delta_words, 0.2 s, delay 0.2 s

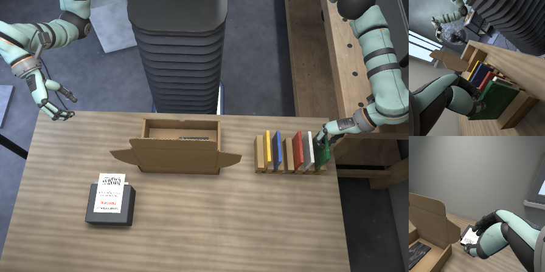R -330 694 372, 65 76 -8, -3 -9 -100, 28, tips 13 19 104, 17 59 105, 3 60 105. L 358 830 328, -3 97 -25, 100 2 -3, 4, tips 13 -31 104, 18 -47 105, 4 -48 105. Camera 977, 1 92 39, 100 -1 0

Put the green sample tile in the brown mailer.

R right 0 tipaway 0 open 1t500500500i500500500m500500501 L left 8 up 75 away 3 tipnear 1 tipright 16 close 4t504467481i498522488m500511494
